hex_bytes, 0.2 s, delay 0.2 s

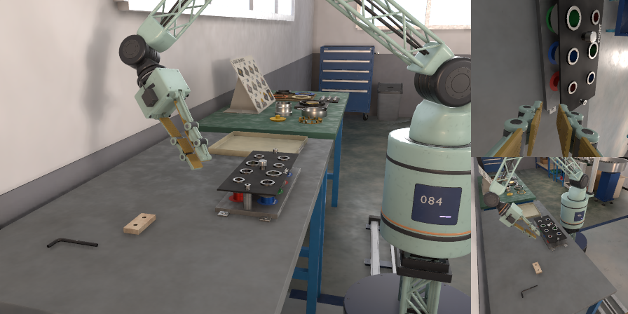R -98 309 1043, 48 72 -50, 62 -68 -38, 26. Base. Camera 1218, 0 29 96, 100 1 0

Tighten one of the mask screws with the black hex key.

5F96B382B8D891549DDA2800800800
